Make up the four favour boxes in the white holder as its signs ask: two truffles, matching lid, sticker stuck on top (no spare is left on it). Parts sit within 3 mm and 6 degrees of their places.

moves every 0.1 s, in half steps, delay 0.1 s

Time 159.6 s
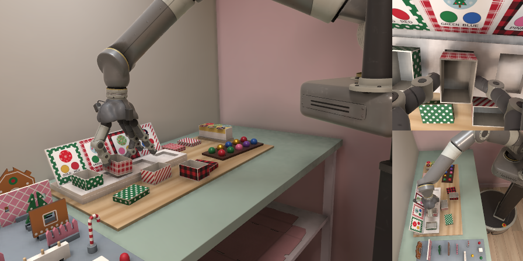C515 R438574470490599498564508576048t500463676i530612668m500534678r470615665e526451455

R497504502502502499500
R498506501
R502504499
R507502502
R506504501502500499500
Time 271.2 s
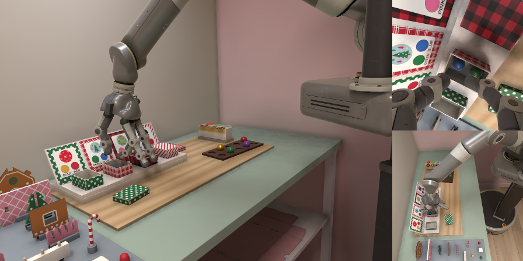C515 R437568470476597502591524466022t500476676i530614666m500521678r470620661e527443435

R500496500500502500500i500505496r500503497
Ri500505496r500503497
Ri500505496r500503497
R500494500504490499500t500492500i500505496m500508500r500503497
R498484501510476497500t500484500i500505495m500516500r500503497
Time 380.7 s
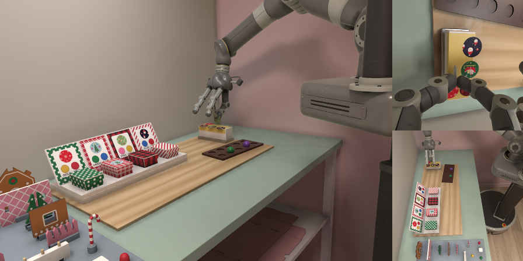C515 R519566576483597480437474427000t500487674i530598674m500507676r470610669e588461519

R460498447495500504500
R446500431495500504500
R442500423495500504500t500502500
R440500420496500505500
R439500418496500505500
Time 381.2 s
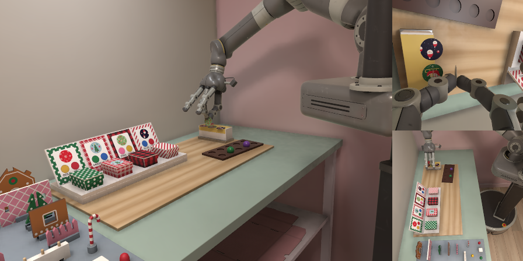C515 R508564561476593471440462430000t500487675i530600674m500507676r470610669e587458517

R439500418494500505500
R440500420494500505500t500503499
R440500420495500504500
R439500418495500504500m500496499
R439498418495500506500
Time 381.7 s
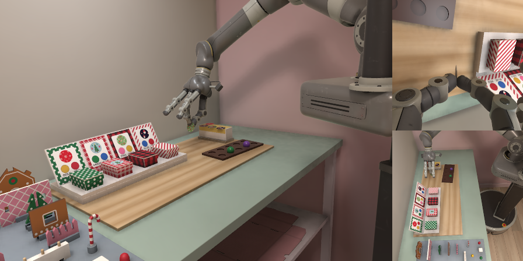C515 R491564538472590467441457432000t500487675i530600674m500508676r470610669e582453513

R440500420495500506500
R440500420494500505500
R439500418494500505500
R438500421496500505500
R440500420496500505500
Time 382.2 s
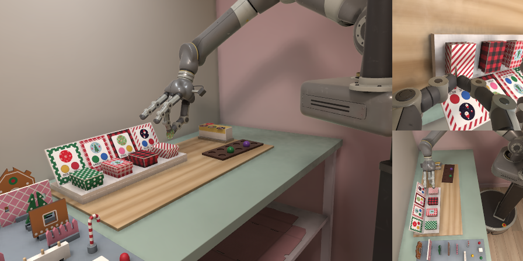C515 R473564515468587462443451434000t500487675i530600674m500507676r470610669e574452510

R439498418494500505500
R440500420494500505500
R441502422496500505500
R453508438498500504500
R470518460497500502500
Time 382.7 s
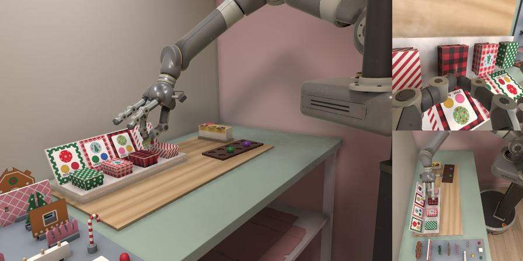C515 R456564493465584459445446436000t500487675i530600674m500507676r470610669e563454505

R486518481497500502500
hold
hold
hold
R504508505508500494500
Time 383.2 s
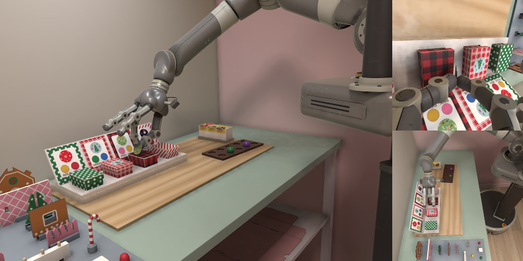C515 R452567487464583457446444437000t500487675i530600674m500507676r470610669e560457505

R505514506516502488500
R505514504522502483500
R506510505526500478500
R502508503529500476500
R497508500529500476500
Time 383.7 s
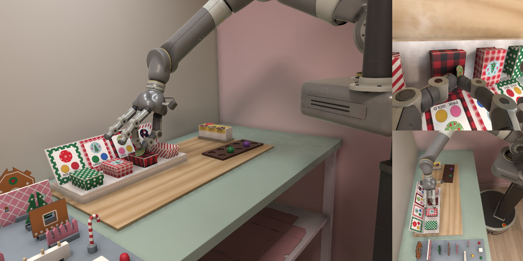C515 R454570489474592471440461430000t500487675i530600674m500507676r470610669e552451495

R498508497529500476500
R498506497528500474500
R496504495529500476500
R496504495528500477500
R498504497518500484500
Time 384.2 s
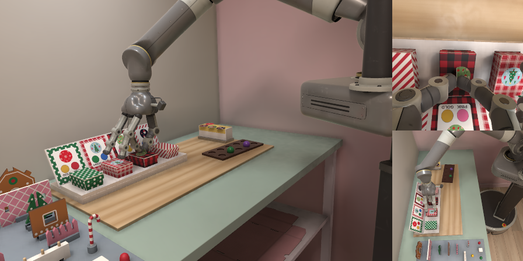C515 R453572489496600496435495424000t500487675i530600674m500507676r470610669e537449476

hold
hold
hold
hold
hold
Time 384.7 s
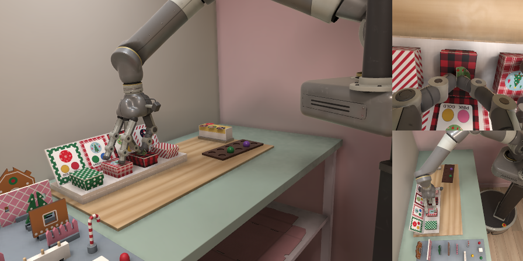C515 R453572489503600504435505424000t500487675i530600674m500507676r470610669e533450470

hold
hold
hold
hold
hold
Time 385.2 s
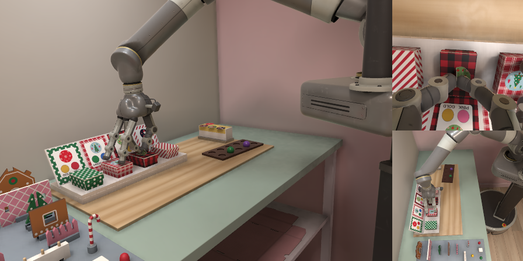C515 R453572489503600504435505424000t500487675i530600674m500507676r470610669e533450470

hold
hold
hold
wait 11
R504502502
hold
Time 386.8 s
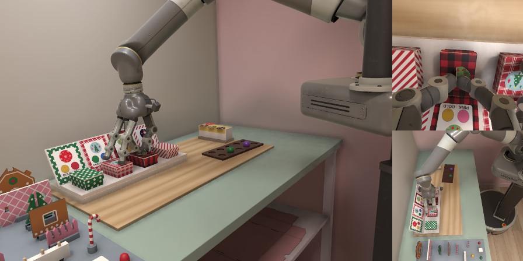C515 R453572489503600504435505424000t500487675i530600674m500507676r470610669e533450470

R502502503
R502502503
R504502502
hold
hold
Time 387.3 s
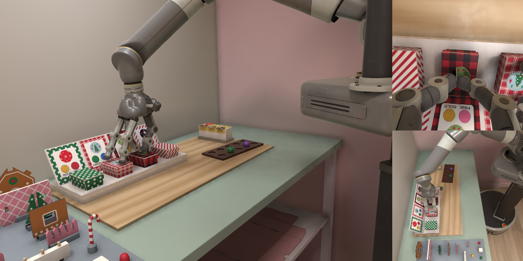C515 R453572489503600504435505424000t500487675i530600674m500507676r470610669e533450470

hold
hold
hold
hold
hold
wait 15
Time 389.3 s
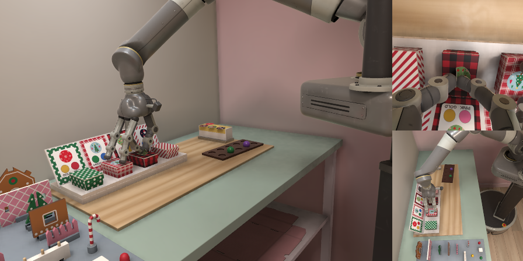C515 R454572489503600504435505424000t500487675i530600674m500507676r470610669e533450471

hold
R501502502
R501504502t500501500m500498500
Rt500499500m500501500
Rt500498500m500502500
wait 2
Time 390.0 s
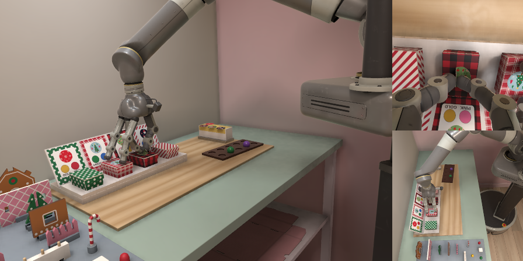C515 R454573489503600504435505424000t500486676i530600674m500507676r470610669e533450471

hold
Rm500502501
Rt500496500m500506501
R501502502t500493500i500512493m500511502r500507495
R502502503t500492500i500516490m500513503r500509493
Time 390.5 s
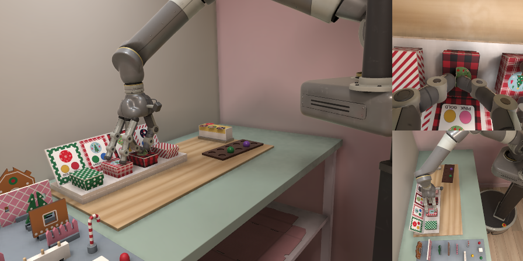C515 R454573489503600504435505424001t500484675i530600674m500508676r470610669e533450471

Rt500493500i500516490m500513503r500512491
Rt500495500i500514490m500511503r500509493
Rt500495501i500510492r500509493
Rt500499500i500507494m500503501
Rt500505499i500499500m500496499r500499500
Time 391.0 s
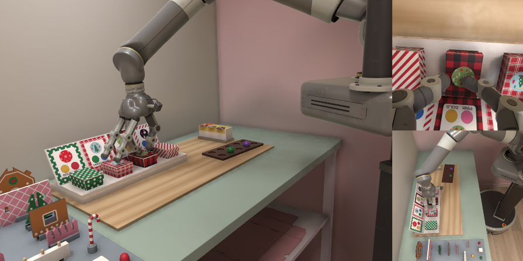C515 R454573490503600504435505424019t500476675i530621661m500518677r470622659e533450471

Rt500506499i500492506m500494499r500494505
Ri500492506r500492507
R501500502i500492506r500494504
Rt500503500i500492505m500498500r500496503
Rt500498501i500509493m500507503r500507494
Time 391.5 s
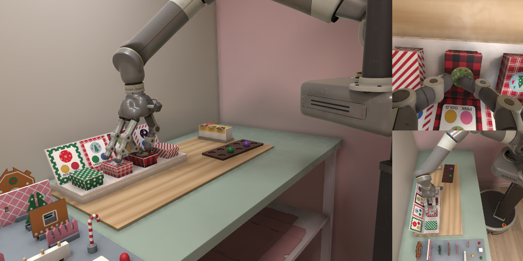C515 R454573490503600504435505424009t500481675i530615664m500513676r470615666e533450471

Rt500498501i500512491m500509503r500511491
Rm500510504
Rm500509503r500506495
Rm500508503
hold
